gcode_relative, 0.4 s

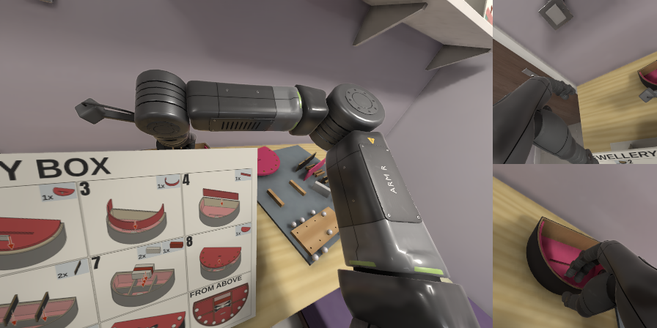R 581 -151 97, 0 0 -100, 91 -42 0, 22, tips 15 29 125, 24 65 125, 7 65 126, -10 40 66, -21 39 60. L 510 84 405, 0 0 -100, -100 0 0, 96, tips 15 12 123, 23 -106 124, 6 -106 125, -10 -40 67, -21 -39 60. Base. Head -38 22. Camera 231 -58 388, 57 -58 -59, -59 -78 20

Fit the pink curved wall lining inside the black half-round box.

T1 G91 G1 X0.4 Y0.7 Z-13.6 A0.0 B0.0 C0.0 S21.7
